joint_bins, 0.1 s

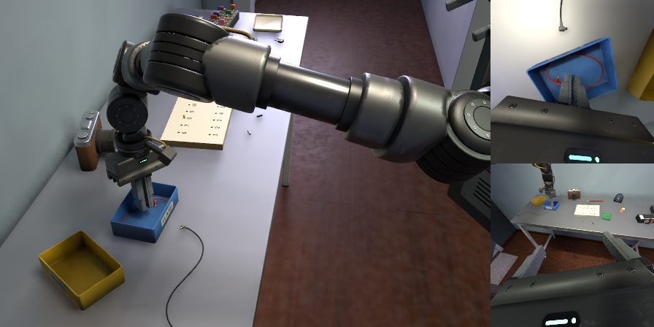R joints 76 46 -39 141 -62 1 -73, 424 -83 307, 27 87 -42, 96 -24 13, 110. L joints -60 123 25 76 -64 26 122, 450 624 33, -14 0 -99, -30 95 4, 5. Torso joints 626. Camera -326 758 729, 72 -33 -62, -41 -91 0

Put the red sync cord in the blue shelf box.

128 128 128 127 128 128 127 255 125 129 129 125 128 130 130 0 128
